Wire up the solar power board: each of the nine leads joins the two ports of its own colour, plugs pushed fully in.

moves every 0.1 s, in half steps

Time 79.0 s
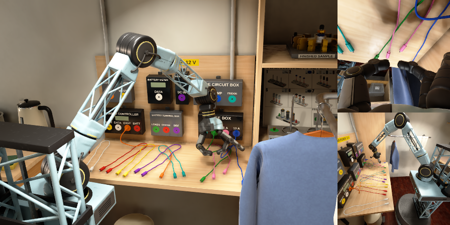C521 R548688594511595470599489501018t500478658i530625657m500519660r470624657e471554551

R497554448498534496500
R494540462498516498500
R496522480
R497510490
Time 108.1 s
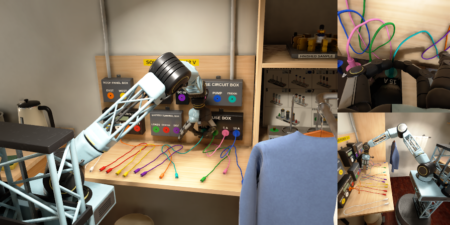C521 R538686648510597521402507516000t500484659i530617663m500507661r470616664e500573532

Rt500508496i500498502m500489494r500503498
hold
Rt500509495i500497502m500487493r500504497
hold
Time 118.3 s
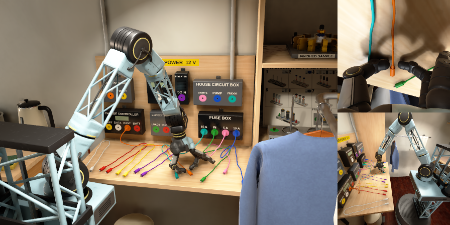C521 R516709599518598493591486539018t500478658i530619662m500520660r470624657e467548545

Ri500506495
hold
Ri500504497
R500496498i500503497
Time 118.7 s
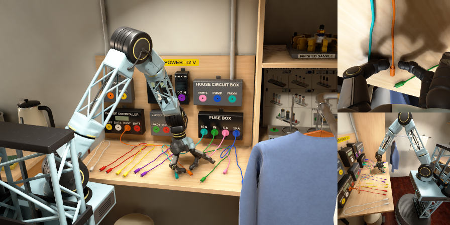C521 R516709599518598493591486539019t500478658i530623659m500520660r470624657e467548545

R500484498
R500468500
R496446502
R482434504498508500500
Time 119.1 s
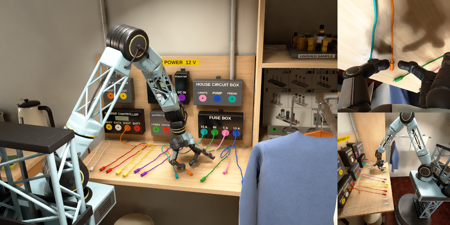C521 R516701599518598493591486539019t500478658i530624657m500520660r470624657e465545542

R447432509492526501500
R410444521488544501500e443476514
R384462530486556501500e447486530
R376476529488562503500e455494535
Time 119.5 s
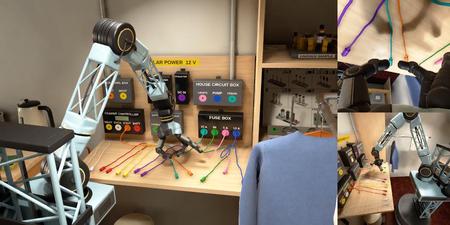C521 R497691602514597482599488510019t500478658i530624657m500520660r470624657e454540543

R372486529488564505500e464500538
R370494529488562505500e470502537
R370502527491562507500e476506537
R373512519491558509500e481508534
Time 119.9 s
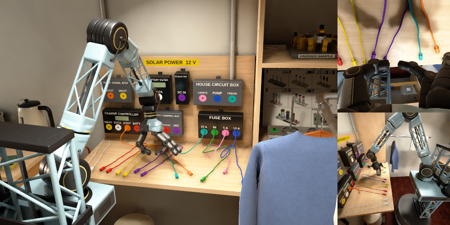C521 R471690608500596473594491468019t500478658i530624657m500520660r470624657e446540550

R394526501491546509500e491510529
R420536486493530507500e500510522
R454534481496516504500e505508514
R478524484e505504506
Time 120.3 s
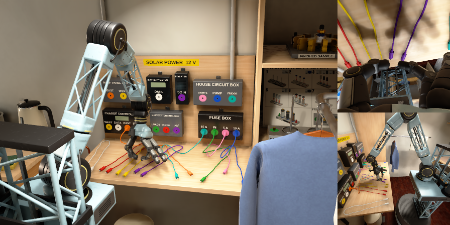C521 R457696606492595470587492451019t500478658i530624657m500520660r470624657e445541554

R493514489e504504502
R497508494500500502500e502502502
hold
hold
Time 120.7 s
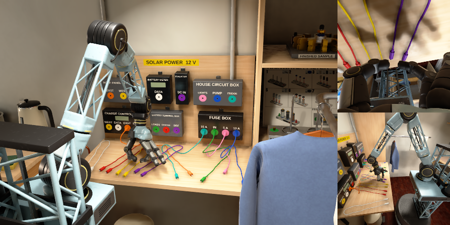C521 R457697605491595470587493451019t500478658i530624657m500520660r470624657e445542554

hold
hold
R502500498
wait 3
R500508504504502498500
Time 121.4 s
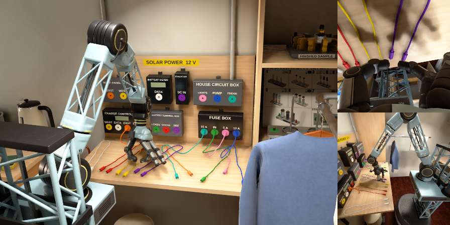C521 R457697605491595470587493451019t500478658i530624657m500520660r470624657e445542554

R503518506510504495500
R505530510515506490500
R507540513521506488500
R505542512517504490500
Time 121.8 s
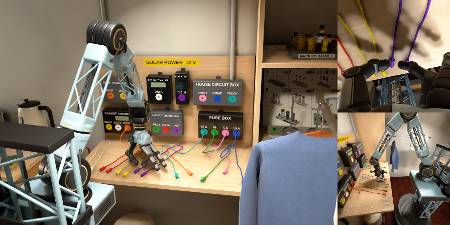C521 R458704607496598481585493447019t500478658i530624657m500520660r470624657e444542555

R505536506511504493500
R502530502506502495500
R500524500
R498514498
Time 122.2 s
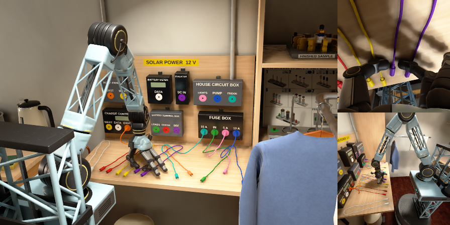C521 R458709608498599484584493446018t500478657i530624657m500520660r470624657e445544558

hold
Rt500503501m500497500
Rt500504501m500495500
hold
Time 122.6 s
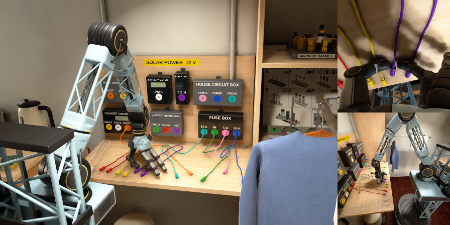C521 R458709608498599485584493446015t500480657i530624657m500518660r470624657e445543558

R504504498t500504501m500495500
Rm500495500
Rt500503500m500495500
R502504498t500503500m500495500
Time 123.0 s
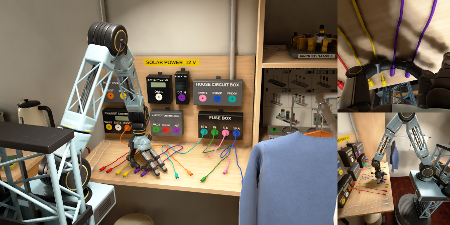C521 R458709608498599485584493446005t500483657i530624657m500511660r470624657e445543558

Rt500504500m500495500
Rm500495500
Rt500504501m500499500
Rt500506497i500497503m500489493r500497503
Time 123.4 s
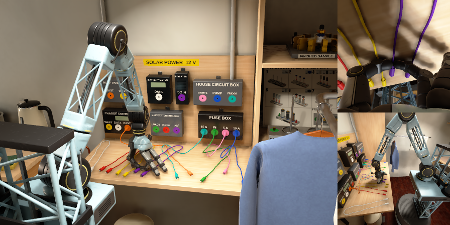C521 R458709608498599485584493446001t500485658i530624657m500509661r470624657e445544558

Rt500514492i500493506m500477484r500494505
Rt500519487m500469475r500493506
R500502498t500517489i500492506m500472479r500492506
R500496498t500515491i500492506m500476483r500492506
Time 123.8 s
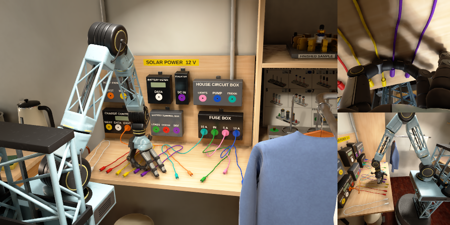C521 R458709608498599485584493446000t500487657i530616664m500506659r470616663e445544558

R500486500t500513493i500492506m500479486r500492506
R500474500t500512493i500492505m500481488r500492505
R502462502t500510494i500494504m500484490r500492505
R504456502t500508496i500495503m500487493r500492505
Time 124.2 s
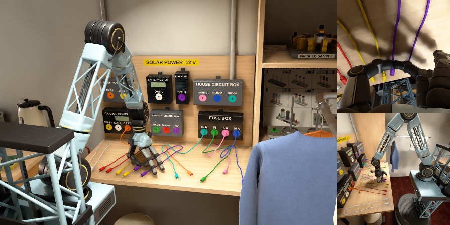C521 R458704608498599484584493446000t500486658i530608670m500506660r470607670e443541555

R504458504t500506497i500495503m500491495e493484471
R502470504t500504498i500498501m500494497r500499501
Ri500503498r500505497
Ri500506496r500507495
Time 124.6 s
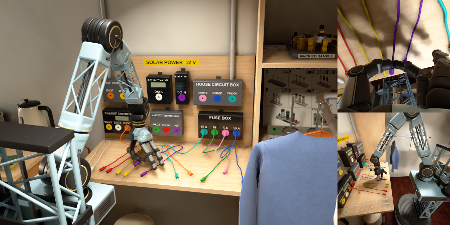C521 R459699608499599484584493446000t500485659i530605671m500507661r470605672e442539551

hold
Rt500506497m500492496
R500498500m500492495r500501500
R502490500500494500500t500507496i500499501m500491494r500499501
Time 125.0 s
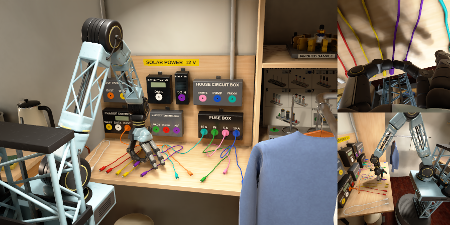C521 R459699608498599484584493446000t500485659i530610668m500507661r470611667e442539551

R506478501500484502500i500497502m500490494r500497502
R510462503500468504500i500496502m500489494r500496502
R517454506500456504500t500508495i500496502m500488493r500496502
R519454508500446504500
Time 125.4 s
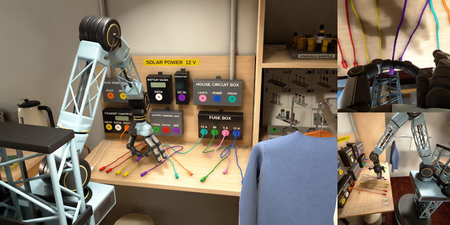C521 R461691609500599484594495468000t500486659i530606670m500507661r470606670e441537547

R521460508498438504500t500509495m500487492r500500501
R523468508498434502500i500501500m500486491r500501500
R523474508498434502500t500510494i500502499r500502499
R521480510498436502500m500485491e513498487
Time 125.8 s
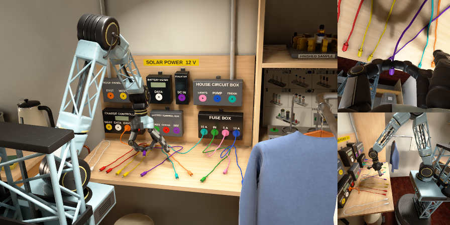C521 R466685611506599485599496513000t500486659i530607670m500507661r470607670e441535543

R523484510498436502500t500511494i500502499m500484490r500502499
R523488510498436502500t500511493m500483489
R521488508498436502500
R521492510498436500500t500512492i500499500m500482488r500499500
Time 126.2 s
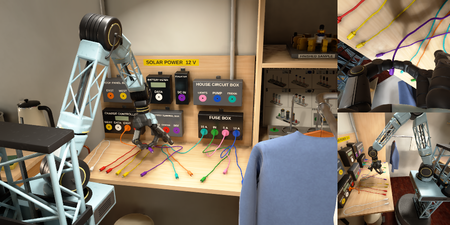C521 R470682613511599487584498555000t500486659i530609669m500507661r470609669e443535540

R521492510498436500500i500498501m500481487
R521494510498436500500t500513492r500499500
R521494510498436500500i500499501m500480487r500499501e516502484
R523496510498434500500t500514491i500498501m500479486r500498501
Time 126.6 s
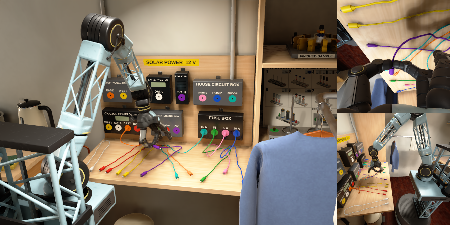C521 R475681615516598491551500586000t500486659i530607670m500507661r470608670e445535538

R523496512498434500500m500479485
R521496512498436500500i500498501m500478485r500498501
R522498514498436498500t500515490i500499501m500477484r500499501
R524500514498436498500i500498501m500477483r500498501
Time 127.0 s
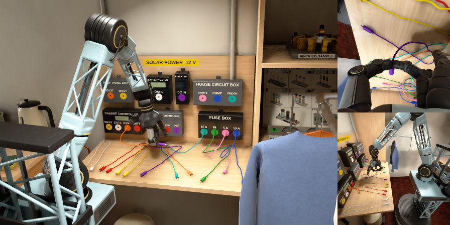C521 R480681618519598497508501600000t500486659i530605671m500506661r470606671e448536535

R524500514500436498500t500516490m500476483
R524500514500434500500t500516489i500498501m500475482r500498501e530506481
R524500514500434498500t500517489i500498501r500498501e536508480
R524502518500436498500m500474481e538512482
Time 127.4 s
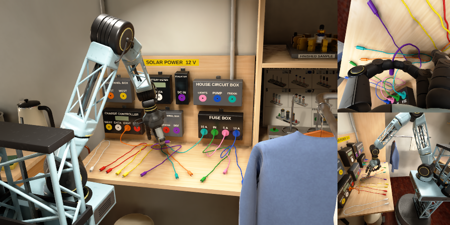C521 R484681621519598505463502593000t500486659i530603672m500506661r470603672e454537532

R524502520500436498500t500517488i500498501m500474480r500498501
R524504522500434498500t500518488i500498501m500473480r500498501
R527504525500434498500i500498501m500472479r500498501
R527506529500436496500t500519487i500498501m500472478r500498502
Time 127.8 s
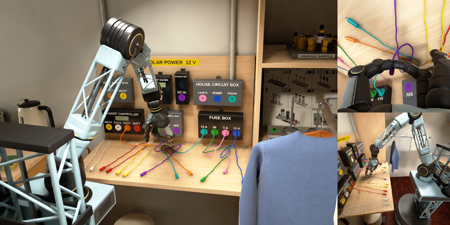C521 R489681626516598512426504567000t500487659i530601673m500506661r470601673e463540529

R530508533502436496500i500498501m500471477r500498501
R530512541502436496500t500520486i500497501m500470477r500497501e575546490
R534514553502436496500i500497502m500470476r500497501e584556497
R533520567502446498500m500469475r500498501e580562516
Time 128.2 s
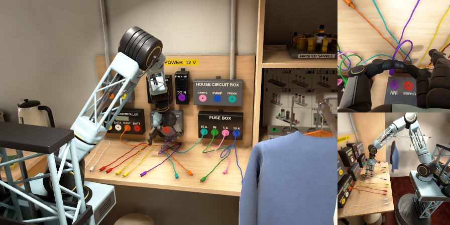C521 R496684635512597519404507528000t500487659i530598674m500506661r470598674e477549527

R530522575502462498500t500521485i500498501e564560534
R520518562502480498500i500498501m500468474r500498501
R512512541i500498501r500498501
R506504519r500498501
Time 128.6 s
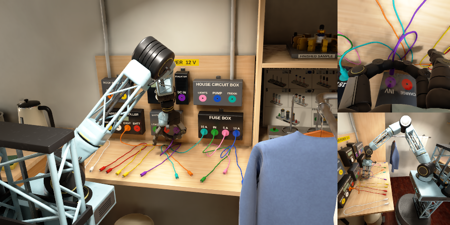C521 R500687646510597521401507515000t500487659i530596676m500506661r470596675e487558533

R503502508t500519487i500497501m500471478r500496502
R500500504t500516490i500493503m500476483r500493503
Rt500512492i500493503m500481487r500493503
Rt500511493i500497501m500483489r500497501
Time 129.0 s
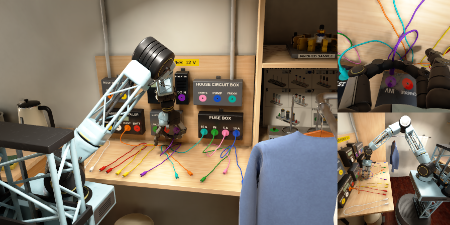C521 R500687647510597521402507516000t500487659i530590678m500507661r470590678e487559534

R500500500500498500500i500501500r500501499
Ri500503499r500503499
Ri500503499r500504499
Ri500502499r500503499
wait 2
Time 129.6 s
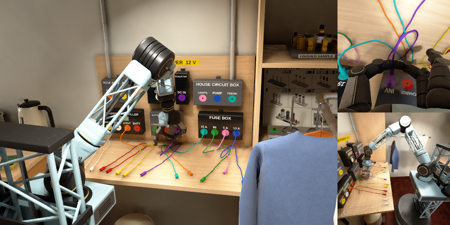C521 R500687647510597521401507515000t500486659i530593677m500507661r470594677e487559534

R499494512498504500500
R500488522498506500500
R501488528498506500500t500512492i500501499m500481487
R504494522t500511493m500482489
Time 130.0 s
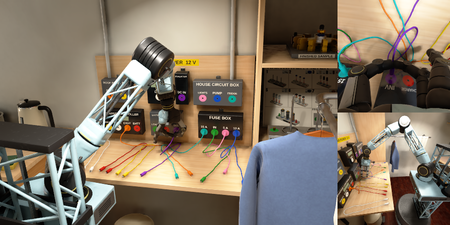C521 R500686650511597520402507517000t500486659i530594677m500507661r470594677e486560537

R504498520
R504500518
R502500516
R501500514
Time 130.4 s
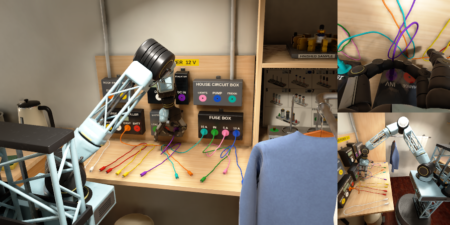C521 R501686654511598519402507518000t500486659i530594676m500506661r470594677e487561540

R501500510
Rt500514491m500479486r500501500
Rt500515490m500476483
Rt500517488m500474480
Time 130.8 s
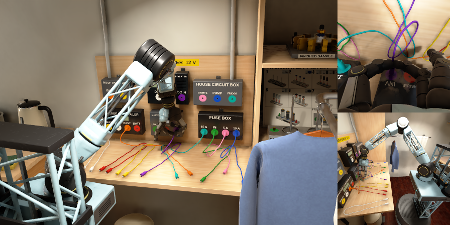C521 R501686654511598519402507518000t500486659i530594676m500507661r470595676e487562540

Rt500519486m500471477
Rt500521485m500469475
Rt500522484m500468473
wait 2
R501498510500498500500
R502500516500496500500
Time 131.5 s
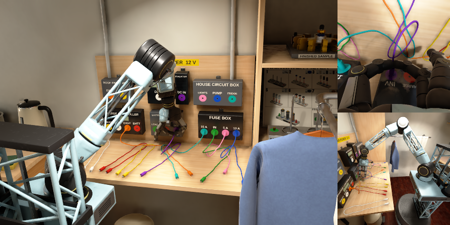C521 R501686655511598519402507518000t500487659i530594676m500507661r470595677e487562541

R504498522
R504498524m500467473
R504498522
R502498520
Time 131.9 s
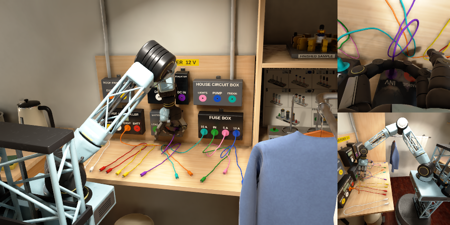C521 R501686656510598519402507517000t500487659i530595676m500507661r470595677e488563542

R502498520
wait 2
R501498514t500519486i500503499m500471476r500503498
R499498508t500509493i500513494m500486488r500514492
R498498504t500496498i500522487m500505497r500520489
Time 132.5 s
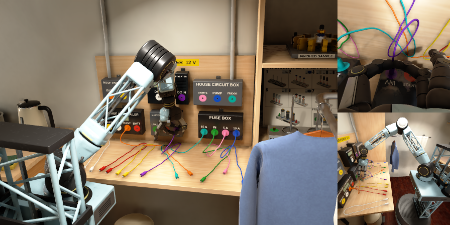C521 R501686656510598520402507517000t500486659i530602673m500507661r470602673e488563541

R498496500t500492499i500521486m500513499r500521487
R495488492t500491499i500516489m500514499r500516489
R494478481t500492500i500511492m500511501r500507494
R493468469t500496500i500507495m500504501e492478465
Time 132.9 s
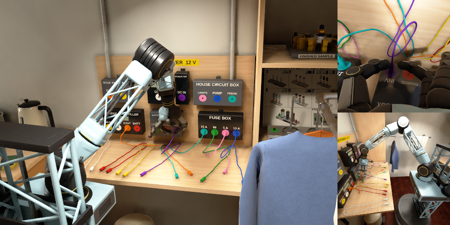C521 R500683654511597520402507516019t500478658i530623659m500520660r470618663e487561540

R488460457500502500500t500499500i500503497r500505496
R474452438500518502500t500501500
R456446428502536504500i500501499m500499500
R445456435502556504500r500505496
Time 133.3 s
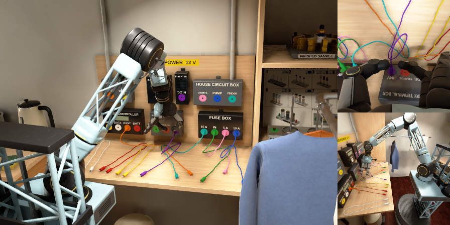C521 R494673642512597520406506532019t500478658i530621660m500520660r470621660e478550530

R443472450502568502500i500503497r500504496
R442486466502574502500i500503497r500503497
R443492472502574502500i500503497e415460517
R447496475502576502500i500505496e430472521
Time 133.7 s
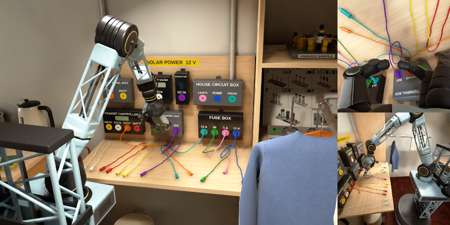C521 R483670634520597514433503575018t500478658i530622660m500520660r470625657e458538530

R450500479502576500500e438480526
R448502483502576500500i500503497
R446504485502574500500
R448506485500574500500
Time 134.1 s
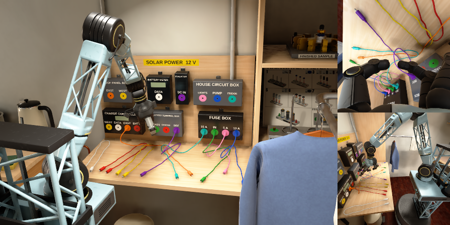C521 R472671631525597504480501598018t500478658i530625657m500519660r470625657e447535535

R448506487500574498500
R448506487502576498500
R448510487502576498500e483506530
R448510487502574498500e489508531
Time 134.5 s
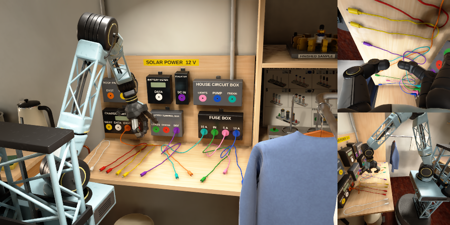C521 R462672628525597492533499595018t500478658i530625656m500519660r470625657e440535541

R450514487500574498500
R450512487500574498500
R448514487500576498500
R446516487500576496500
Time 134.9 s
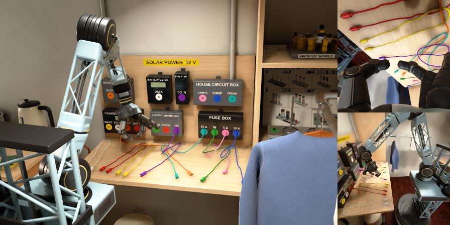C521 R452675625519596481576498565018t500478658i530625656m500519660r470625657e438536547

R446518485500574496500
R446520485500574498500e496510524
R448522483498574498500
R448526481498576498500
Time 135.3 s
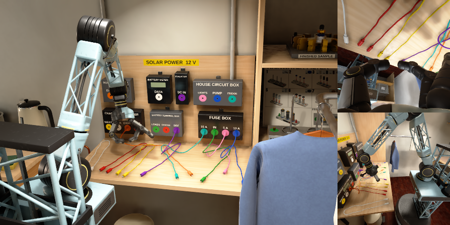C521 R442679622510596474597496525018t500478658i530625656m500519660r470625657e436538552

R441530478498576496500
R439538470498574496500
R438546466498572498500
R441556458496560498500
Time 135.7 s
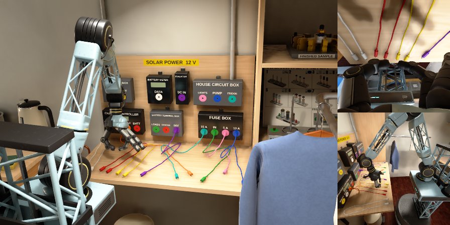C521 R428688616496595470594494468018t500478658i530625656m500519660r470625657e433539556

R451558453496546498500e501508514
R464546461498526500500
R481530474
R493514487
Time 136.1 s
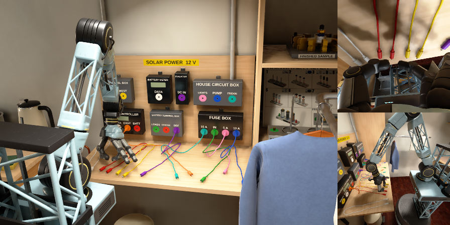C521 R421696609491595469588493453018t500478658i530625656m500519660r470625657e433540558

R497508494
R500504498
hold
hold
hold
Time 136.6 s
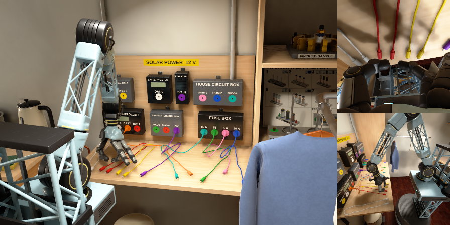C521 R421697608491595470588493454018t500478658i530625656m500519660r470625657e433540559

hold
R502508502506500497500
R503518506510500495500
R505532510517500490500
R507542513521500488500
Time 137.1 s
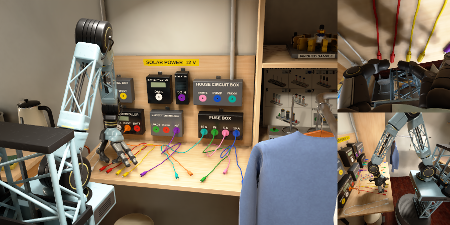C521 R422700610494597475588493453018t500478658i530625656m500519660r470625657e432540559

R505542508517500490500
R502536504512500495500
R502530502508502497500
R500524500504500498500
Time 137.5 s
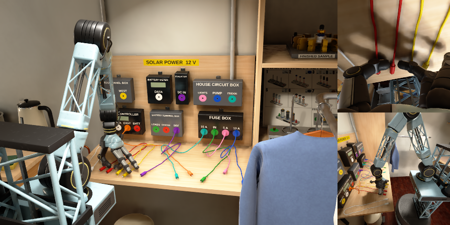C521 R423708611499599484588493452018t500478658i530625656m500519660r470625657e430541562

R500514498
hold
Rt500501501m500498500
Rt500504501m500495500
